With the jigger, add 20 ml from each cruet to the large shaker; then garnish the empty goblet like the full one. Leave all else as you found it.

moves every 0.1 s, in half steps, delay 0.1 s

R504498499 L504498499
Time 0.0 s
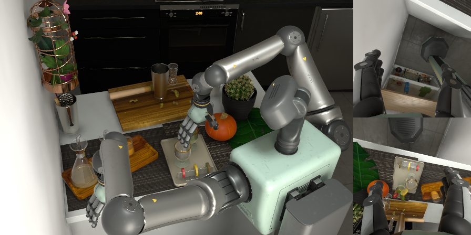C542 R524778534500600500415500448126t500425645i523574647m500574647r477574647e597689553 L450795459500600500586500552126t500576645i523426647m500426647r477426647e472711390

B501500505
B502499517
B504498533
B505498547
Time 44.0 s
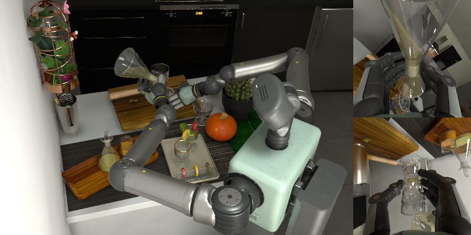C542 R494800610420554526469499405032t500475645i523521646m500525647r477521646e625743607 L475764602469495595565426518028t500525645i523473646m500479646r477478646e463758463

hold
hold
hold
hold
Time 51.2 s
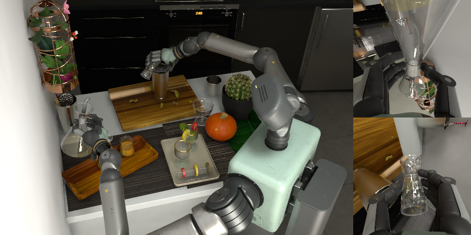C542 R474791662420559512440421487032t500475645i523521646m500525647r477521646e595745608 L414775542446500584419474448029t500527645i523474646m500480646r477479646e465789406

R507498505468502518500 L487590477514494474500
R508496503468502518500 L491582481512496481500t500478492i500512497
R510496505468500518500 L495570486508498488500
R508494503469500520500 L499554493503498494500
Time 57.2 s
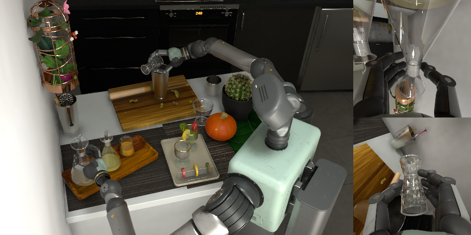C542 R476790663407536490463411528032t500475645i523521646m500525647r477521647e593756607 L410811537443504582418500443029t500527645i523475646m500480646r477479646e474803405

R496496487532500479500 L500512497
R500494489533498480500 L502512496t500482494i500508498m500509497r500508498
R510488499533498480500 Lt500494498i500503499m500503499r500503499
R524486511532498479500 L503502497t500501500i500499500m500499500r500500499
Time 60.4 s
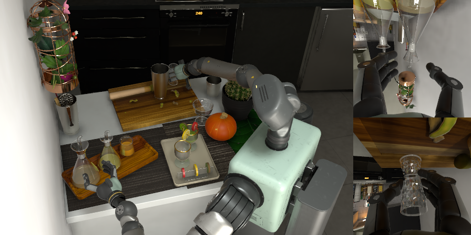C542 R501833706455563563418498443032t500475645i523521646m500525647r477521646e578762602 L427810514443504582418500443063t500541645i523460646m500461646r477461646e480794380

hold
Rt500499500i500501500r500501500
Ri500501500m500501500
Rt500497500i500503500m500503500r500503500
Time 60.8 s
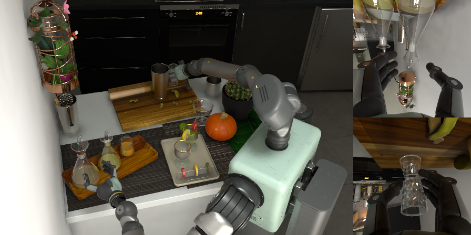C542 R501834706455563563418498443036t500473645i523522646m500526647r477523647e577762602 L427810513443504582418500443063t500541645i523460646m500461646r477461646e480795380

Rt500493500i500508500m500507500r500509500
Rt500490500i500511501m500509500r500512500
Rt500490500i500512501m500510500r500512500
Ri500509500m500506500
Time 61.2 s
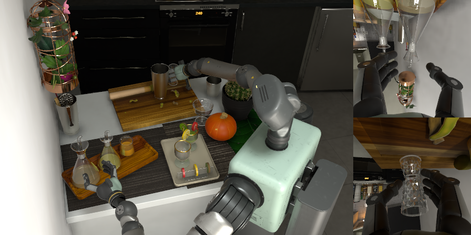C542 R501834706455563563418498443047t500468645i523529646m500532647r477530647e577762602 L427810514443504582418500443063t500541645i523460646m500461646r477461646e480795380

Rm500502500r500504500
hold
hold
R506494495
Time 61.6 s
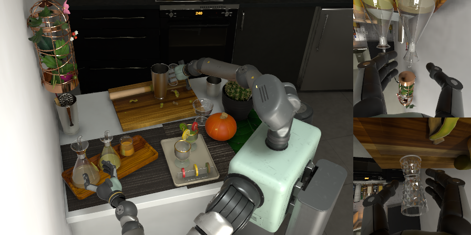C542 R501834706455563563418498443059t500461645i523537647m500538647r477537647e577762602 L427810514443504582418500443063t500541645i523460646m500461646r477461646e480795380

R513484482e523472514
R523470468e556452522
R536452453e587446526
R544440441e598452521
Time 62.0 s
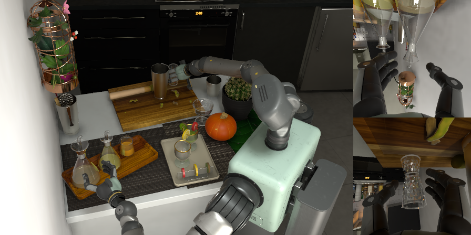C542 R503831703455563563418498443059t500461645i523538647m500537647r477537647e585756605 L426810514443504582418500443063t500541645i523460646m500461646r477461646e480794380

R541442444500500500500e583460513
R533452453
R523466466500500500500
R515476475
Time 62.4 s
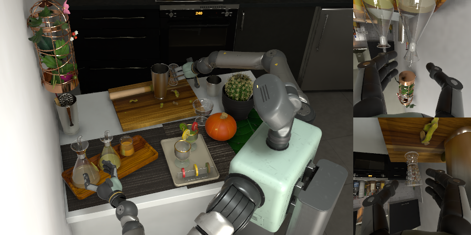C542 R511820691455563564418498443059t500461645i523538647m500537647r477537647e605747609 L427810513443504582418500443063t500541645i523460646m500461646r477461646e481794380

R509484486
R506490492
hold
hold
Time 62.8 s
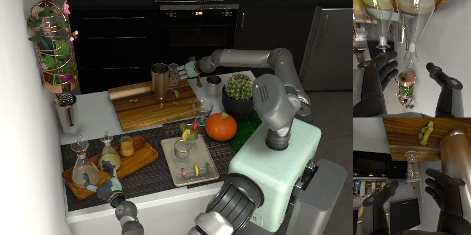C542 R513816688455563564418498443059t500461645i523538647m500537647r477537647e610745609 L427810514443504582418500443063t500541645i523460646m500461646r477461646e480794380

hold
hold
hold
R500498500 L501500499
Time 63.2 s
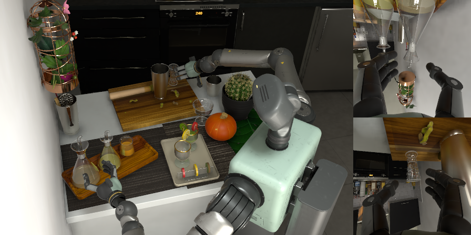C542 R513816688455563564418498444059t500461645i523538647m500537647r477537647e610745609 L427810514443504582418500443063t500541645i523460646m500461646r477461646e480794380

hold
hold
L501498499
hold
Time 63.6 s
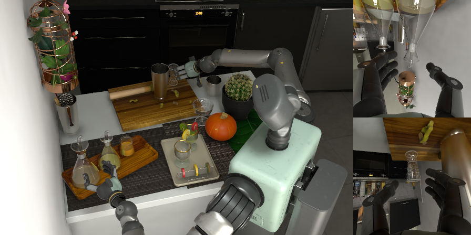C542 R513816689455563564417498444059t500461645i523538647m500537647r477537647e609745609 L427810514443504582418500443063t500541645i523460646m500461646r477461646e480795380

R503494494
R505464473496502498500
R509430451490504495500
R511420444489504494500
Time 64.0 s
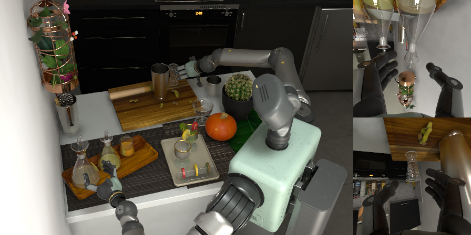C542 R513814686456564563417498444059t500461645i523538647m500537647r477537647e611744608 L427810514443504582418500443063t500541645i523460646m500461646r477461646e480795380

R510432452490502495500
R506450465493502495500e499472496
R505466476494502497500
R502480485
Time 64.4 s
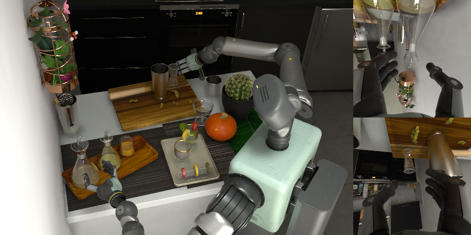C542 R515800676459569559416497446059t500461645i523538647m500537647r477538647e615738608 L427810514443504582418500443063t500541645i523460646m500461646r477461646e480795380

R503488492
R503494494499500499500
hold
hold
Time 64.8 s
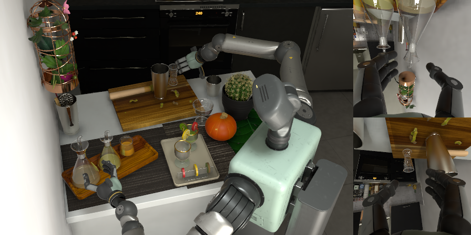C542 R516797675460571558416497446059t500461645i523538647m500537647r477538647e615736607 L427810514443504582418500443063t500541645i523460646m500461646r477461646e480795380

hold
Rt500495501i500508501m500505501r500508501
Rt500486503i500523501m500516503r500523501
Rt500472502i500545494m500525502r500545494
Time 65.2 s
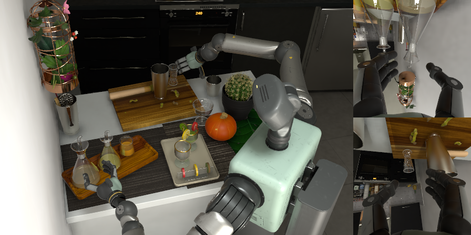C542 R515797674460571558416497446061t500460645i523539647m500538647r477539647e615736607 L427810514443504582418500443063t500541645i523460646m500461646r477461646e480795380

Rt500469499i500552485m500529499r500552485
Rt500478498i500540482m500522497r500540482
Ri500520488m500512497r500520488
Rt500493497i500509493r500509493
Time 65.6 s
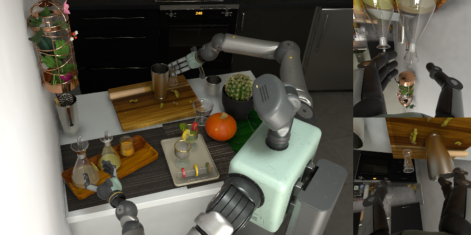C542 R515797674460571558416497446122t500430647i523594636m500569648r477593636e615736607 L427810514443504582418500443063t500541645i523460646m500461646r477461646e480795380

Rt500496498
R500496494t500499499m500499500
R500496465496502498500t500504500m500495500
R497494429490504495500t500507500m500492500
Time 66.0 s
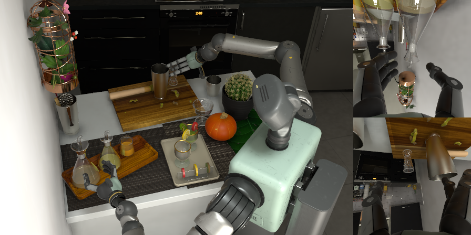C542 R515797674460571558416497446126t500425645i523603629m500573647r477602629e615736607 L427810514443504582418500443063t500541645i523460646m500461646r477461646e480795380

R497492411486504494500t500510500m500491500
R497492408486504494500t500510500m500490500
R495494406486504494500t500509500m500490500e472474496
R495496409486504491500t500507499m500489499e469476496
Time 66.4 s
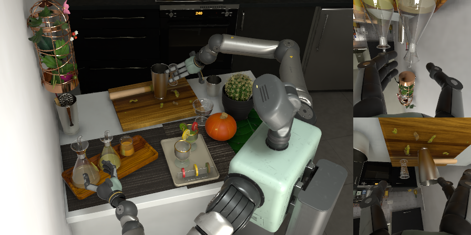C542 R515797657464577553414495449109t500435645i523603629m500562647r477602629e613734607 L427810514443504582418500443063t500541645i523460646m500461646r477461646e480795380

R497494411486504491500t500506499m500489499e466480496
R497496411485504492500t500506500m500489500e465476494
R499496411485504492500t500507500m500489500e465468491
R501498409485506492500t500508500m500489501e467458487
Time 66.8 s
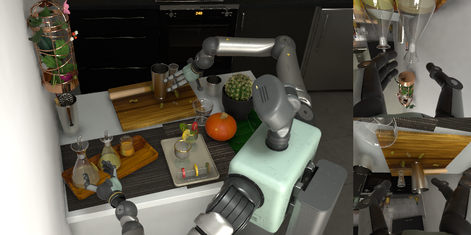C542 R513796638470584546412495452088t500443645i523603629m500549646r477602629e608729606 L427810514443504582418500443063t500541645i523460646m500461646r477461646e480795380

R505500411485506492500t500509500m500489500e467454484
R508502414483504491500t500509500m500488500e470452482
R511504414482504492500t500509500m500488500e474462483
R514508414482506492500t500509500m500488500e475470485
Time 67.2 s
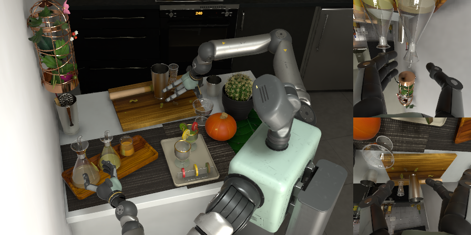C542 R514796619476590537410495456066t500452645i523603629m500536647r477602629e602719603 L427810514443504582418500443063t500541645i523460646m500461646r477461646e480795380

R518510419482506492500t500509500m500488500e478472485
R520512419481506491500t500509500m500495500e479480489
R523512419481504491500t500510500m500495500e483484491
R528516418479506489500t500511500m500497500e485480489
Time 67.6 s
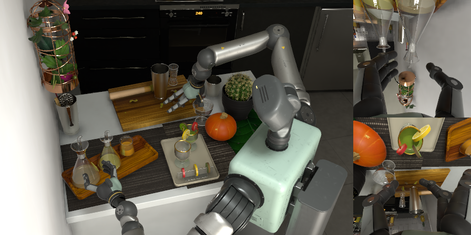C542 R517799601483595526408494461043t500462645i523603629m500523647r477602629e598714600 L427810514443504582418500443063t500541645i523460646m500461646r477461646e480795380

R530518421478506491500t500512500e488488492
R533520424478506491500t500506500e492502500
R536522424478506491500t500504499i500499501m500492498r500499501e491512502
R537522422476506489500i500500499m500499500r500500499e493514504
